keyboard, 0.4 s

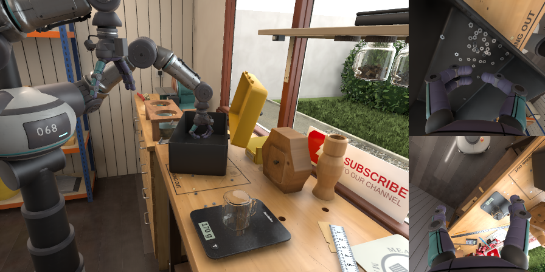R -183 104 511, 0 100 0, 46 0 89, 83, tips 0 -50 96, 8 49 97, -8 49 97. L -2 341 831, -1 100 0, -90 -1 -43, 11, tips 0 11 83, 8 -11 85, -8 -10 84. Camera 462, 1 37 93, 100 -3 0

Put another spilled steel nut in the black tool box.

L> a3 r18 s68 q6 z2 thumb 0 -1 1 middle 0 -1 1
